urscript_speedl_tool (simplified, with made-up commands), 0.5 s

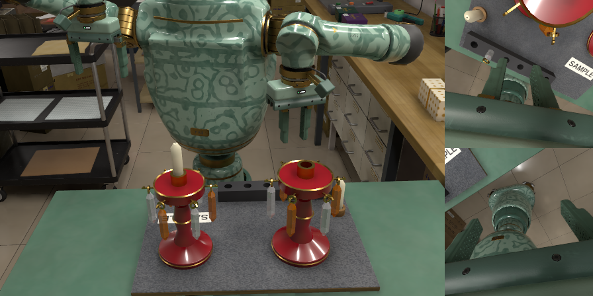R -299 348 997, 0 100 0, -96 0 29, 110. L 137 445 824, 0 100 -1, -96 0 -27, 33. Base. Camera 670, -2 50 87, 100 3 0

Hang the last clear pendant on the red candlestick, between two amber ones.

right: speedl(in_tool([0.000, 0.000, 0.000, 0.00, 0.00, 0.00]), a=5)
right: rq_move(0)
left: speedl(in_tool([-0.101, -0.105, 0.111, 0.01, 0.00, 0.66]), a=5)
left: rq_move(178)
set_base([0.000, 0.000, 0.000])
